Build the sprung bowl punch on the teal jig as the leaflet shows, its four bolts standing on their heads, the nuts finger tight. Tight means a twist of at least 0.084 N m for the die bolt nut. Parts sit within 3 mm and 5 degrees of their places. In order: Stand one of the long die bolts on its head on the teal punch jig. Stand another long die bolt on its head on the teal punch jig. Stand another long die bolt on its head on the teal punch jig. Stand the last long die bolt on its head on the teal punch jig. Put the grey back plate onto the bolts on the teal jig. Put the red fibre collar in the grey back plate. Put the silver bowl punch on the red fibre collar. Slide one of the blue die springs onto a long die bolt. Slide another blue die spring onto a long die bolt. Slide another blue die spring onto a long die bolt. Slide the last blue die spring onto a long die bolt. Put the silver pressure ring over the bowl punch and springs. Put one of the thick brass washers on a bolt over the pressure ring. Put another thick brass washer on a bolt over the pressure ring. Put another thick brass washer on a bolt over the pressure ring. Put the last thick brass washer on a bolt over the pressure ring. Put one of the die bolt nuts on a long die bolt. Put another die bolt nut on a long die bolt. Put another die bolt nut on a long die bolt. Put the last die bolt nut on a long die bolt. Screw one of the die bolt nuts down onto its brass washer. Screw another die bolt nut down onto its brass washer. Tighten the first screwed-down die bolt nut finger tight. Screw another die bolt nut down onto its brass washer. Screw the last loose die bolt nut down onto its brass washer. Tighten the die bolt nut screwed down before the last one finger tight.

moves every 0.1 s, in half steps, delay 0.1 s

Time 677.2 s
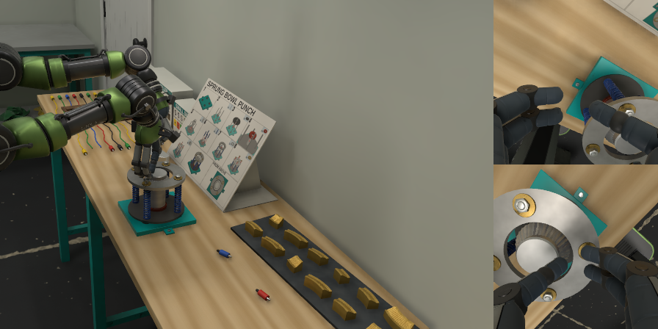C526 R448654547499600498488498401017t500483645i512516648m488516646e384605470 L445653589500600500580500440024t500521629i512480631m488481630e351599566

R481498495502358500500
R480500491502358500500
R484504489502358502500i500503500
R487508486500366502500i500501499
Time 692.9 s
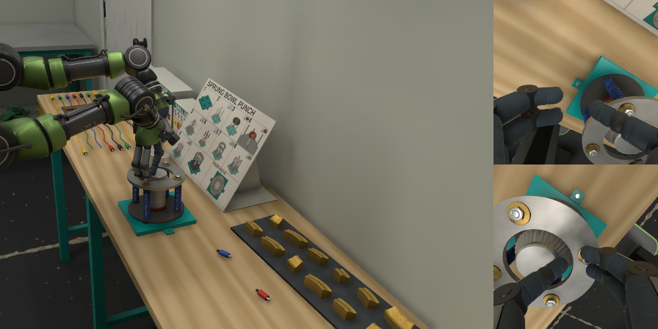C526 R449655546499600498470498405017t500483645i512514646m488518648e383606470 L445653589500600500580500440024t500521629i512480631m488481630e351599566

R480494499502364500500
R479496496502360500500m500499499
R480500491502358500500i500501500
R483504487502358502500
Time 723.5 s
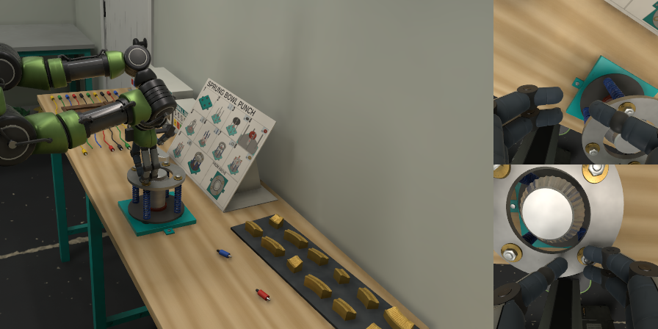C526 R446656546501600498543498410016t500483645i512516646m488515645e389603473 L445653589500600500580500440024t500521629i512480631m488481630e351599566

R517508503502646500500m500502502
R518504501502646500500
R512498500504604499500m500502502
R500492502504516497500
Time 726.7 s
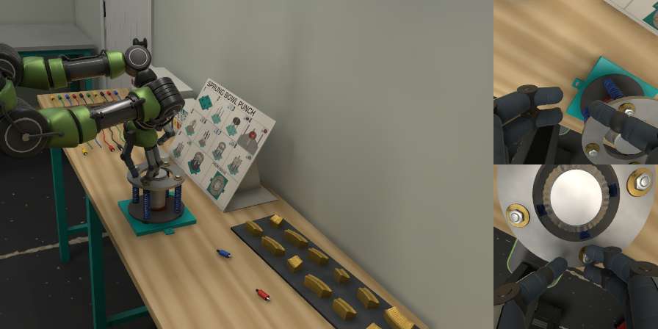C526 R444656544500600500591500458018t500483645i512519647m488516646e395600479 L445653589500600500580500440024t500521629i512480631m488481630e351599566

hold
R498502498500512500500i500493498
R501508504500552500500m500501501
R506512509500596500500i500493498
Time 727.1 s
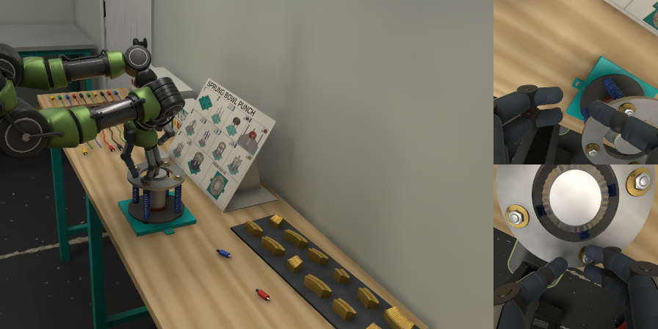C526 R444656544500600500587500451017t500483645i512517647m488516646e394601478 L445653589500600500580500440024t500521629i512480631m488481630e351599566

R508512511500630500500i500493498
R510512510500642500500
R514510510500644500500
R515506506502644500500i500499500
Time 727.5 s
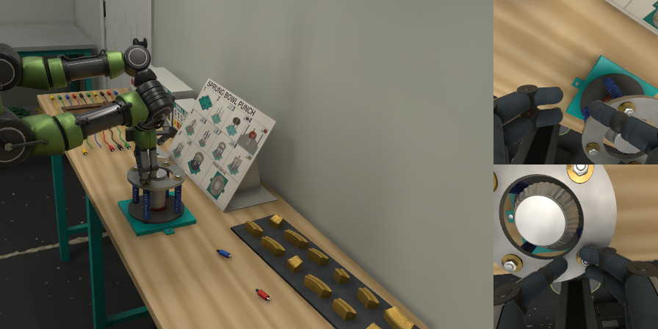C526 R446657546500600498529498404015t500483645i512510644m488518647e387604472 L445653589500600500580500440024t500521629i512480631m488481630e351599566

R517500503502646500500i500502502m500498500
R514494500504624497500i500504502
R504488501504544497500i500506503
R492486503504454497500i500507503m500495499
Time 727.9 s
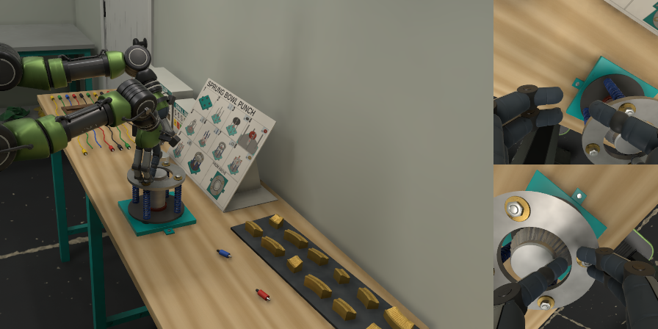C526 R449657546499600498463498407016t500483645i512511645m488520648e382606469 L445653589500600500580500440024t500521629i512480631m488481630e351599566

R482488503504390499500i500507502m500494498
R480492499502366500500i500506501m500495498
R479496496502360500500m500498499
R480498491502358500500m500501500
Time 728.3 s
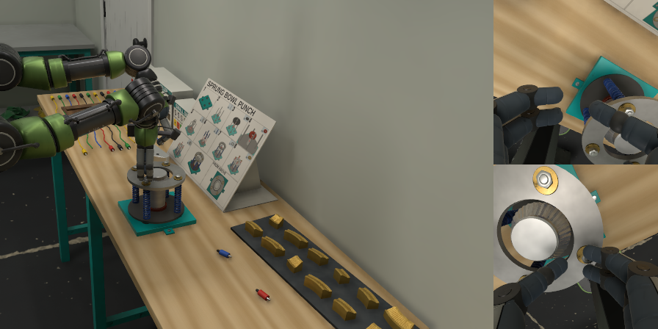C526 R446655546501600498530498405016t500483645i512518647m488514646e387604472 L445653589500600500580500440024t500521629i512480631m488481630e351599566

R483502487502358502500
R488508488500378502500
R495512497500460502500i500499500
R501514506500548502500i500498499
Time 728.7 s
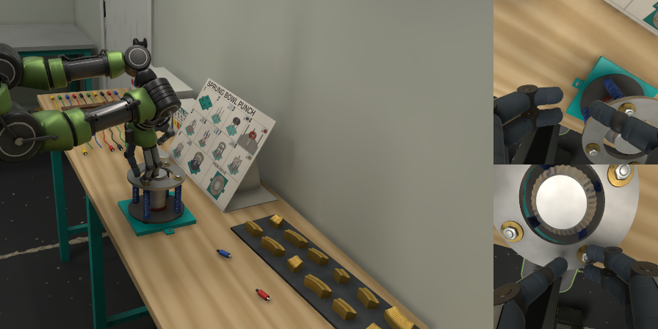C526 R444656545501600500584499445018t500483645i512520647m488515646e393601478 L445653589500600500580500440024t500521629i512480631m488481630e351599566

R508512509500614502500i500497499
R510510510500638502500i500497500m500501501
R514506508502644500500i500497500
R515502506502644500500
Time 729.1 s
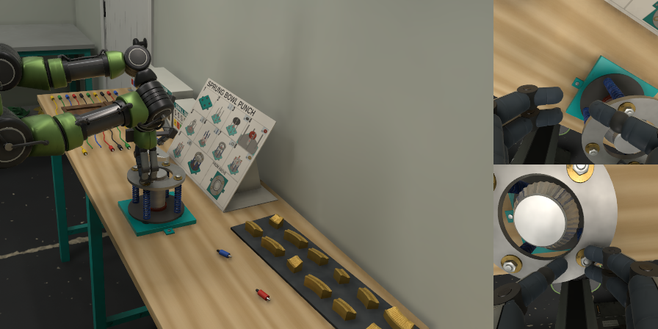C526 R446657546500600498529498404018t500483645i512517646m488517647e387604472 L445653589500600500580500440024t500521629i512480631m488481630e351599566

R517498503502644500500i500498500
R514492502504624499500
R505488503504544497500m500498500
R492486503504456497500m500497500
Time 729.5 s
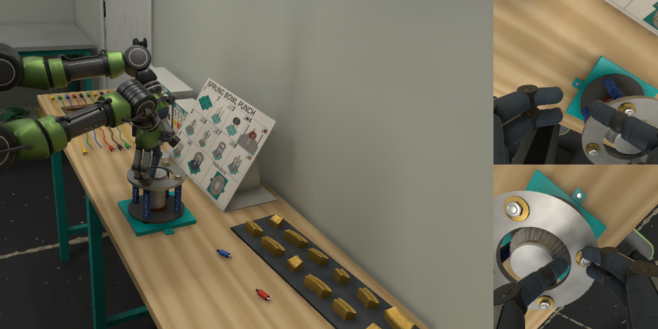C526 R449657546499600498462498407018t500483645i512515646m488519647e382606469 L445653589500600500580500440024t500521629i512480631m488481630e351599566

R484488503502390498500m500496499
R480492499502366500500i500500501m500496499
R481494497502358500500m500499499
R481498493502358500500i500499500
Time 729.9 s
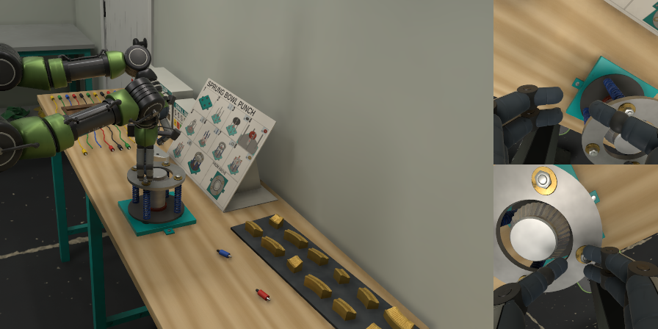C526 R446655546500600498530498405017t500483645i512517648m488515646e387604472 L445653589500600500580500440024t500521629i512480631m488481630e351599566

R482504489502358502500i500498499m500501500
R486508488502378502500
R493512497500460502500i500496498
R501514506500548502500i500496498
